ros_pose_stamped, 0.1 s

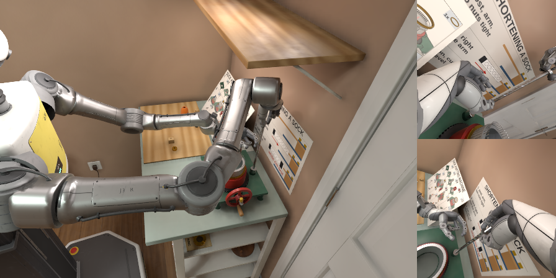R 827 -55 350, 6 4 -100, 78 62 7, 10, tips 16 37 133, 25 65 135, 7 63 134, -11 43 67. L 825 1 188, 7 -100 0, -100 -7 5, 30, tips 15 -28 134, 26 -74 136, 7 -74 135, -11 -43 71. Base. Camera 345 -651 898, 30 69 -66, 93 -37 4
right_pose: {position: {x: 0.8272, y: -0.0549, z: 0.3495}, orientation: {x: 0.437, y: 0.899, z: 0.032, w: 0.017}}
right_gripper: {position: 0.0105}
right_thumb: {thumb_x: 0.0164, thumb_y: 0.0373, thumb_z: 0.1334}
right_index: {index_x: 0.0252, index_y: 0.0651, index_z: 0.1347}
right_middle: {middle_x: 0.0067, middle_y: 0.0628, middle_z: 0.1339}
right_ring: {ring_x: -0.0106, ring_y: 0.0432, ring_z: 0.0666}
left_pose: {position: {x: 0.8253, y: 0.0013, z: 0.1883}, orientation: {x: 0.529, y: -0.469, z: 0.503, w: 0.497}}
left_gripper: {position: 0.0295}
left_thumb: {thumb_x: 0.0149, thumb_y: -0.0280, thumb_z: 0.1339}
left_index: {index_x: 0.0259, index_y: -0.0739, index_z: 0.1358}
left_middle: {middle_x: 0.0069, middle_y: -0.0736, middle_z: 0.1353}
left_ring: {ring_x: -0.0108, ring_y: -0.0434, ring_z: 0.0712}
base: {forward: 0.0000, left: 0.0000, turn_left: 0.000}

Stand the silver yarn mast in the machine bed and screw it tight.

right_pose: {position: {x: 0.8271, y: -0.0542, z: 0.3496}, orientation: {x: 0.499, y: 0.866, z: 0.030, w: 0.019}}
right_gripper: {position: 0.0000}
right_thumb: {thumb_x: 0.0204, thumb_y: 0.0718, thumb_z: 0.1168}
right_index: {index_x: 0.0225, index_y: 0.0485, index_z: 0.1277}
right_middle: {middle_x: 0.0061, middle_y: 0.0484, middle_z: 0.1269}
right_ring: {ring_x: -0.0106, ring_y: 0.0437, ring_z: 0.0636}
left_pose: {position: {x: 0.8253, y: 0.0015, z: 0.1883}, orientation: {x: 0.529, y: -0.469, z: 0.503, w: 0.497}}
left_thumb: {thumb_x: 0.0152, thumb_y: -0.0281, thumb_z: 0.1339}
left_index: {index_x: 0.0259, index_y: -0.0738, index_z: 0.1360}
left_middle: {middle_x: 0.0069, middle_y: -0.0741, middle_z: 0.1358}
left_ring: {ring_x: -0.0108, ring_y: -0.0436, ring_z: 0.0711}
